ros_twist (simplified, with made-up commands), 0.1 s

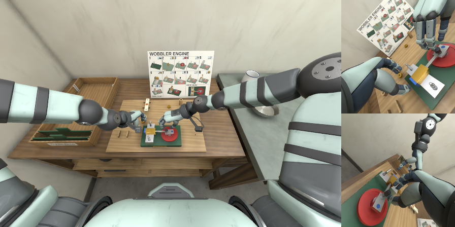R 409 16 122, -1 25 -97, -1 97 25, 26, tips 13 20 104, 20 58 106, 5 58 105, -8 34 55. L 420 140 123, -3 -15 -99, -98 18 0, 43, tips 13 -11 105, 20 -67 106, 5 -68 105, -8 -34 55. Base. Head 0 53. Camera 129 -1 596, 60 0 -80, 0 -100 0

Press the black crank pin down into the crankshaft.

right_twist: {linear: {x: -0.003, y: 0.001, z: 0.003}, angular: {x: 0.14, y: 0.02, z: 0.00}}
right_gripper: {position: 0.026}
right_thumb: {thumb_x: 0.000, thumb_y: 0.000, thumb_z: 0.000}
right_index: {index_x: 0.000, index_y: 0.000, index_z: 0.000}
right_middle: {middle_x: 0.000, middle_y: 0.000, middle_z: 0.000}
right_ring: {ring_x: 0.000, ring_y: 0.000, ring_z: 0.000}
left_twist: {linear: {x: 0.000, y: 0.000, z: 0.000}, angular: {x: 0.00, y: 0.00, z: 0.00}}
left_gripper: {position: 0.044}
left_thumb: {thumb_x: 0.000, thumb_y: 0.000, thumb_z: 0.000}
left_index: {index_x: 0.000, index_y: 0.000, index_z: 0.000}
left_middle: {middle_x: 0.000, middle_y: 0.000, middle_z: 0.000}
left_ring: {ring_x: 0.000, ring_y: 0.000, ring_z: 0.000}
cmd_vel: {linear: {x: 0.000, y: 0.000}, angular: {z: 0.00}}
head: {pan: 0.00, tilt: 0.00}
